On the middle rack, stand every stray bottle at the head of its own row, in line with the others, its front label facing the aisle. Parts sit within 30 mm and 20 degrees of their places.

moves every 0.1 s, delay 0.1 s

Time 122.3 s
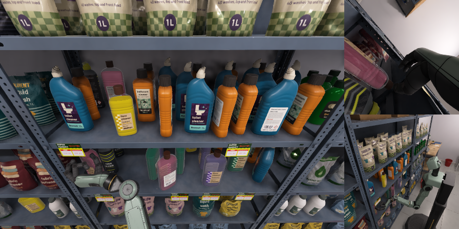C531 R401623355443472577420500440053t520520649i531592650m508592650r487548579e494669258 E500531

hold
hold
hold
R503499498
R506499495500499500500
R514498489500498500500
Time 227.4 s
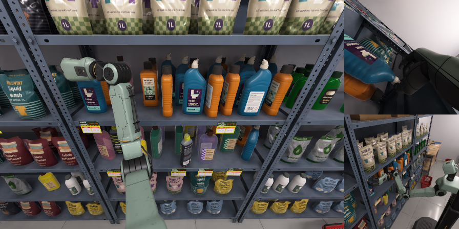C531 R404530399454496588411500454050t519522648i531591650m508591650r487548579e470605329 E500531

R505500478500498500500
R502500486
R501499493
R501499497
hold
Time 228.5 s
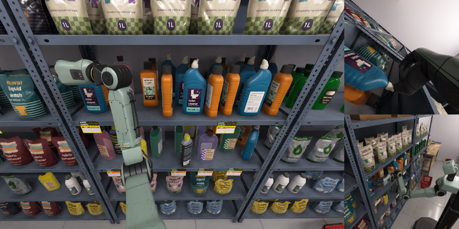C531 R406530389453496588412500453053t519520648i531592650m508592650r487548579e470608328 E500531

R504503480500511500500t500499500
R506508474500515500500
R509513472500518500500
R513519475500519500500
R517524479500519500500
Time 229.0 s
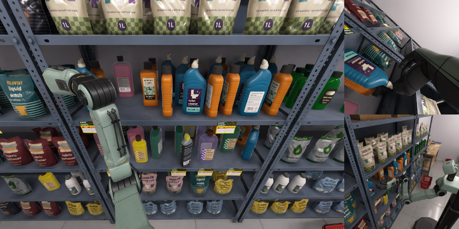C531 R411534377477496597403500477054t519519648i531593650m508593650r487548579e461615320 E500531

R522528484499519500500
R526531487499519500500
R528534490500520499500
R529536492500520499500
R529536492500520500500
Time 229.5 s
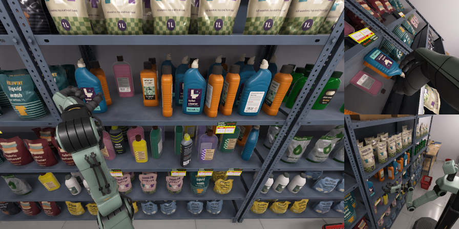C531 R426551370512496599401500512055t519519648i531593650m508593650r487548579e454632304 E500531

R529536493500520500500
R529536493499520500500
R530536493500520500500
R530537494500519499500
R530537496500519499500
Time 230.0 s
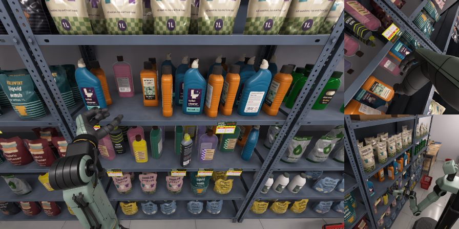C531 R444571365547496588412499547055t519519648i531593650m508593650r487548579e459649285 E500531

R531536498500520500500
R531535500499520500500
R531535502499520499500
R532535506500520499500
R533534509500519500500
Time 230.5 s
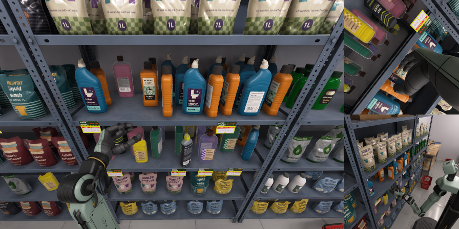C531 R463590364576496565435500576055t519519648i531593650m508593650r487548579e470660272 E500531

R534533512500519500500
R535532516500519500500
R536532520499519500500
R537531524499519500500
R537529527499518500500
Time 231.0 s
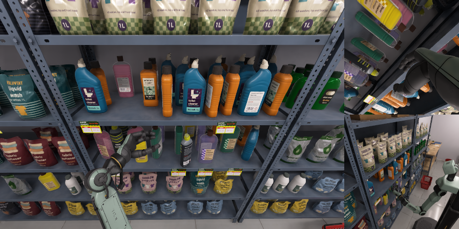C531 R484608371594496533466499594055t519519648i531593650m508593650r487548579e478663271 E500531

R536528530499517500500
R535526532500517500500
R530521530500514500500
R524515525499510501500
R516510517499506501500
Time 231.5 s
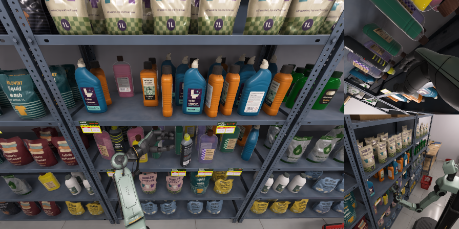C531 R502621385600495503497499600055t519519648i531593650m508593650r487548579e480658283 E500531

R509505510500503500500
R504502504
hold
hold
hold
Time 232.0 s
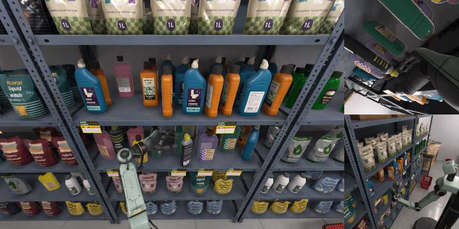C531 R506623388600496498502500600055t519519648i531593650m508593650r487548579e480656288 E500531

hold
hold
R499500501
hold
R500500500
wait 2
R502501502
R504501504500501500500
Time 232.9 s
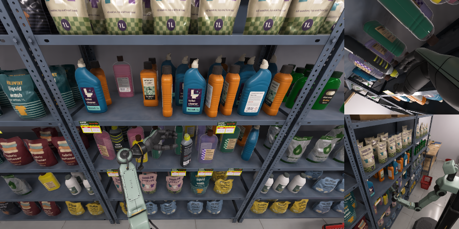C531 R506623388600496498502500600055t519519648i531593650m508593650r487548579e480656288 E500531

R510502508500503500500
R516503512500503500500
R521503513500504501500
R524502513500504501500t500502500i500499500m500499500
R523500510500504500500t500505500i500495500m500495500
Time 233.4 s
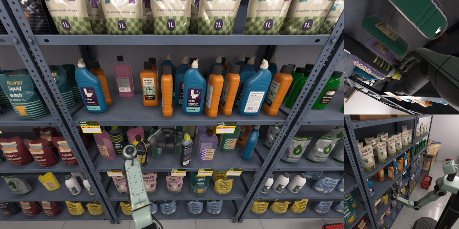C531 R513625393600496493507500600055t519519648i531593650m508593650r487548579e482654292 E500531

R520500506500503500500t500509500i500492500m500492500
R513499504500502500500t500511500i500490500m500490500
R508500502t500510500i500489500m500489500
Rt500510500i500489500m500489500
Rt500499500i500501500m500501500
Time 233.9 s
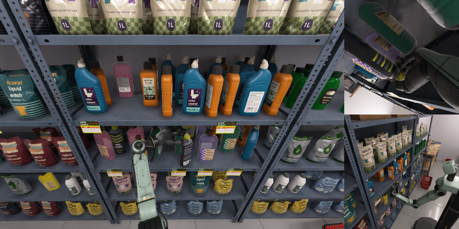C531 R522625396599496488512500599032t519531649i531582650m508582650r487548579e485651296 E500531

R500500500t501510497i499497498m500499498r500501498
Rt502521493i499492497m499495496r500500496
Rt503525492i499487497m499490496
Rt502522493i499487497r500500496
Rt502523493i498483496m500488497r500500497
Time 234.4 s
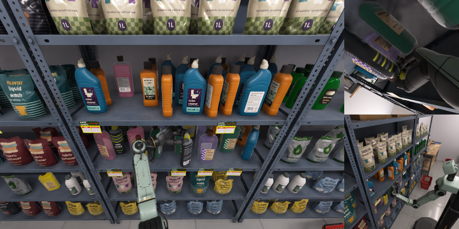C531 R522625397599496488512500599026t520535647i531582650m508579648r487548576e485652296 E500531

Rt502524492r500500497
Rr500501497
hold
Rt503526492r500501497
R500498500
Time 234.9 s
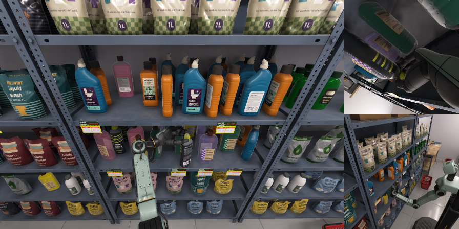C531 R522625397599496488512500599025t519534648i531580650m508577649r487549571e485652296 E500531

R500495500m499490496r500501497
R500493499
R500491497500499500500
R499492494500498500500t501525492r499502499
R497494491500496500500
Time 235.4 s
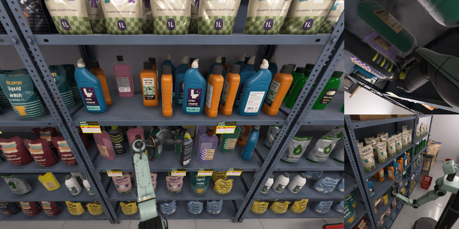C531 R522623396599496488512500599025t521534648i531580650m508577649r487550568e485652296 E500531

R496496487500494500500
R494498482500492500500
R492498478500490499500
R491498474500488499500
R489499471500486500500
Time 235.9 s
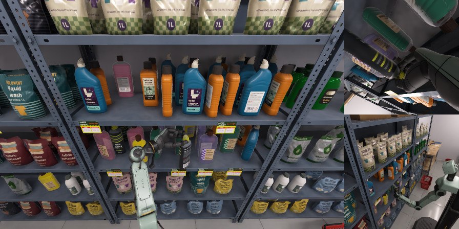C531 R519621388600496502498500600025t520534648i531580650m508577649r486552567e487659285 E500531

R485499471500484500500
R483498472501483500500
R480498475501482500500
R477498479500482499500
R475498482500483499500
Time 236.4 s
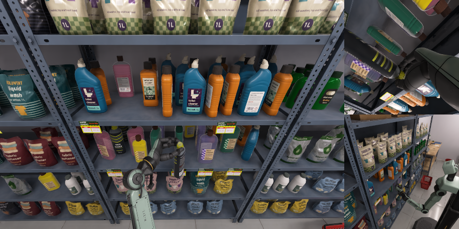C531 R510621375594497534466500594025t520534648i531580650m508577649r486552567e493668262 E500531

R472499485500483500500
R471499489501482500500
R469499491501482500500
R468499493500482500500
R468499495500482500500t500525492
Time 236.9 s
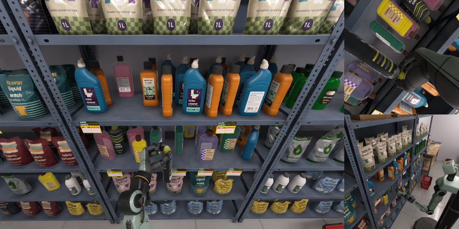C531 R493621368577496564436500577025t520534648i531580650m508577649r486552567e499670247 E500531

R468499495500482500500
R468499496500481500500
R469499497500481500500
R470500498500482500500
R469499499500482500500
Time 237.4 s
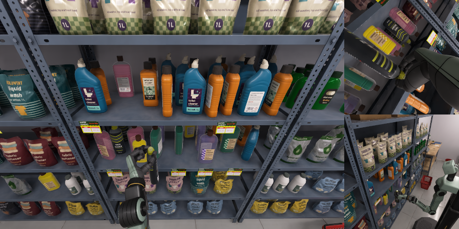C531 R474621366550496586413500550025t520534648i531580650m508577649r486552567e502671240 E500531

R469499501500481500500
R470499502500481500500
R470499502500481500500
R470499503500481500500
R471499504500481501500
